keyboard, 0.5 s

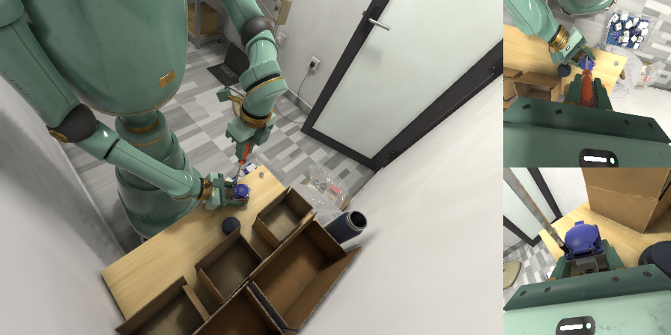R 99 692 346, 90 41 14, 15 1 -99, 51. L 74 469 364, 0 100 0, 74 0 68, 23. Base. Camera 1461, 16 82 55, 98 -20 0

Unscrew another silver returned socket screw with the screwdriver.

R> x10 L> s3 q64 x23
